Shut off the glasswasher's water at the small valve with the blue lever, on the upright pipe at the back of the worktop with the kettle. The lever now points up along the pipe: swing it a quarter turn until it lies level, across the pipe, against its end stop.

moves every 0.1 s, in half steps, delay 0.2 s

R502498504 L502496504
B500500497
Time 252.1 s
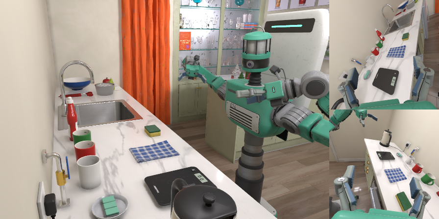C517 R537559568493534406400492505116e549553703 L568553454416532544554537576116e675591414

B500501489
B499503478
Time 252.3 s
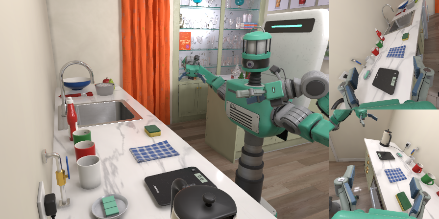C517 R537559569492534406400492505116e549553703 L567553454416532545554537576116e674591414

B498504466
B498505456
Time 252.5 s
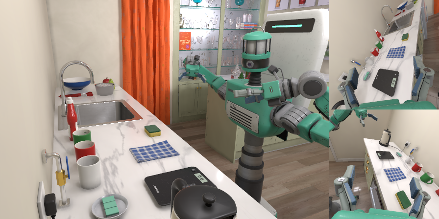C517 R537559571490534406401492508116e553553705 L564553456418532547556537574116e670591412

B498506446
B498508438
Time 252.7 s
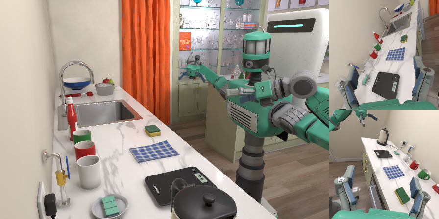C517 R538559576484534407401492514116e563553709 L558553459421532552561537570116e660591409

B497508431
B497509425
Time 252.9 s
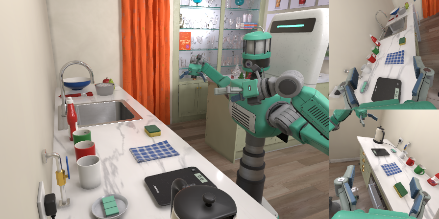C517 R540559583475534409403492523116e576553713 L549553465426532559567537564116e647591406

B497509421
B497510419
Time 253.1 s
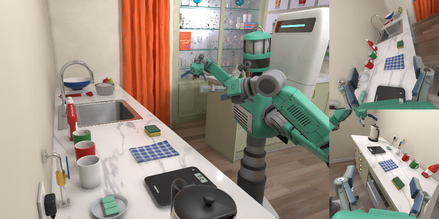C517 R543559591466534412406492534116e593553716 L539553472433532567574537557116e630591403

B497509419
B497509420
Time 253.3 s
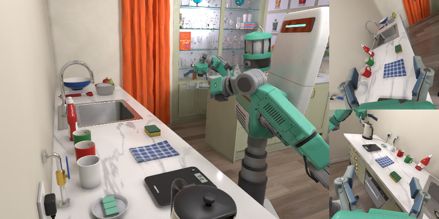C517 R547559599456534417411492545116e612553718 L529553482441532574580537548116e611591403

B497509422
B497509427
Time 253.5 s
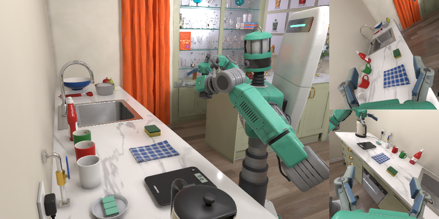C517 R552559607446534423417492555116e630553717 L520553493450532581585537538116e593591404

B498508434
B498507442
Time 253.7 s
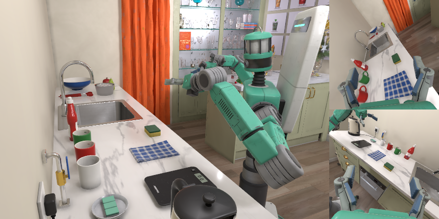C517 R558559614438534429423492564116e648553714 L514553504460532586589537528116e576591408

B498505450
B498504460
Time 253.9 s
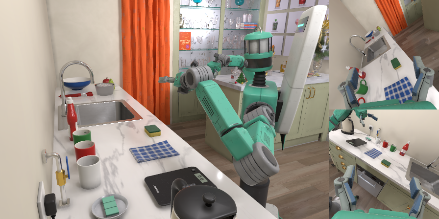C517 R563559619432534435429492570116e661553711 L509553513467532589591537520116e562591412

B499503471
B499502483
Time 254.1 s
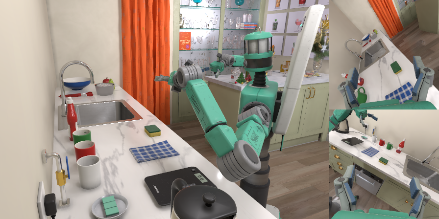C517 R566559622428534439434492574116e670553708 L506553519473532591592537515116e553591416

hold
hold
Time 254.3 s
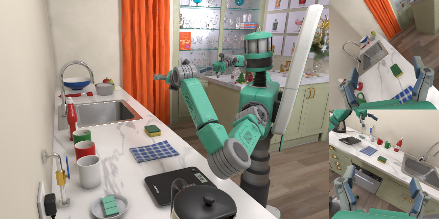C517 R568559623426534441436492576116e675553706 L505553523475532592592537512116e549591417

hold
hold
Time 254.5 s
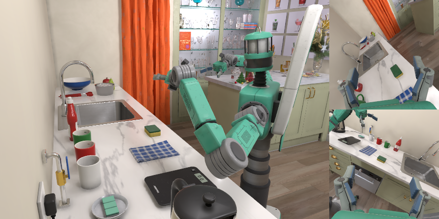C517 R569559623426534442436492576116e675553706 L505553523476532592592537512116e549591418

L487498480490500507460
L470500455479500515460
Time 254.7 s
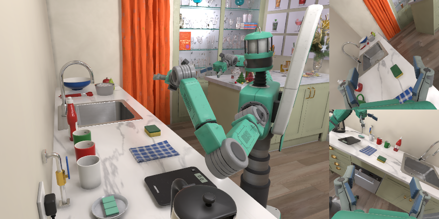C517 R568559623426534442436492576116e675553706 L505553523476532592592537512116e549591418

L454502431466500522460
L445506418459500525500
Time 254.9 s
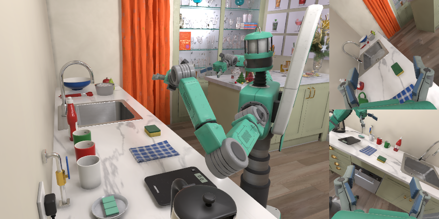C517 R568559623426534442436492576116e675553706 L502553518474537589590542509116e549591418

L439506412455502527500
L438506410455504525460
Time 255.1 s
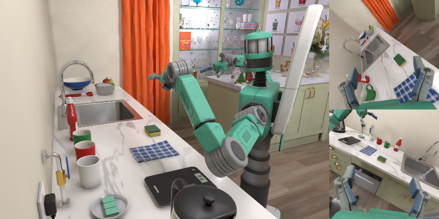C517 R568559623426534442436492576116e675553706 L496554510470546584586551502108e548590418

L438506410454504524460
L438506410453506522460
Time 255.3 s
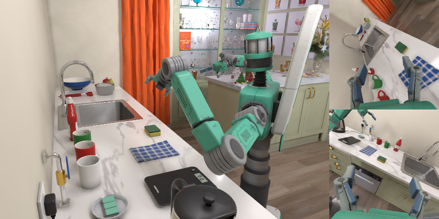C517 R568559623426534442436492576116e675553706 L489555500467556576581558492068e547587419

L437506411450508521460
L437508411451510518471
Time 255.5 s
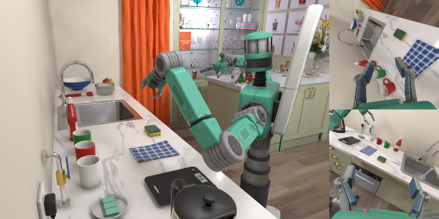C517 R568559623426534442436492576116e675553706 L482556490464565567576562480029e545585420

L438508413450512516500
L438508410450512516500
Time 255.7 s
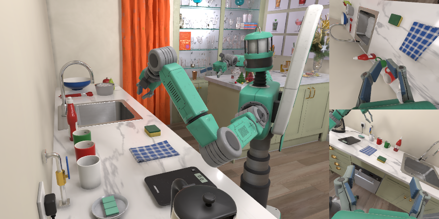C517 R568559623426534442436492576116e675553706 L475558481462573556570563467002e543581421

L438510410451514514500
L437510411450514512500
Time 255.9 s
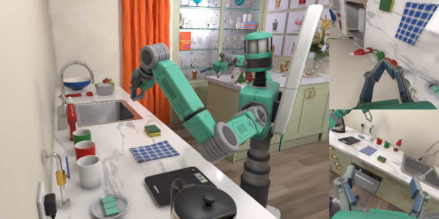C517 R568559623426534442436492576116e675553706 L469559471460580545565559452000e542578423

L437512411449514510500
L438514413450516508500
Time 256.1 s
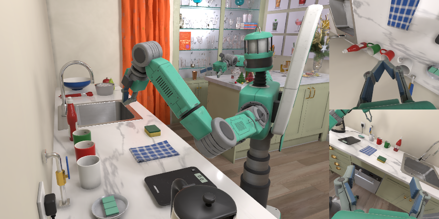C517 R568559623426534442436492576116e675553706 L462560462459585533560553439000e540575425

L438518413450516503500
L436520414449516501500
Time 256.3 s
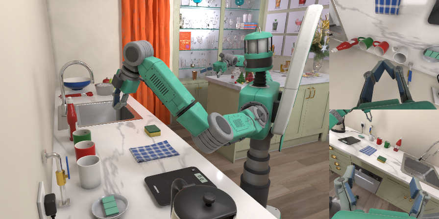C517 R568559623426534442436492576116e675553706 L455562452459589521554542427000e538572427

L435526416449518501500
L440532423450518499500
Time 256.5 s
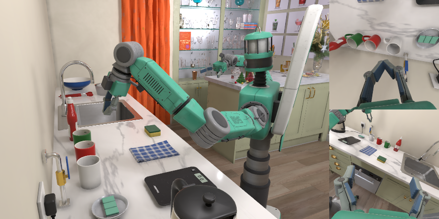C517 R568559623426534442436492576116e675553706 L448565443460591508549529418000e535568430

L452534441459514499500
L466528464470510498500
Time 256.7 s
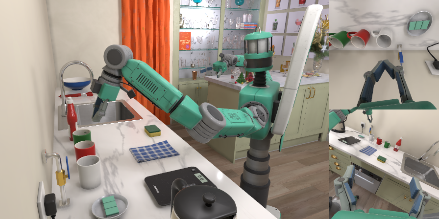C517 R568559623426534442436492576116e675553706 L441569435461592494544513411000e533566433

L485516483482506500500
hold
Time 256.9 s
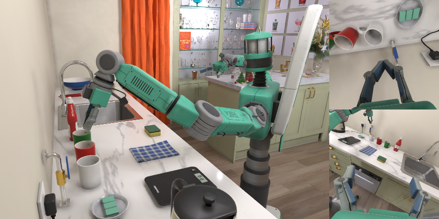C517 R568559623426534442436492576116e675553706 L437573430462591486540503408000e531565435

L503496501
hold
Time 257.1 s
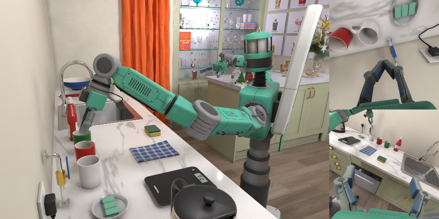C517 R568559623426534442436492576116e675553706 L437574429462591484539500408000e531566434

L498500501
L482518496
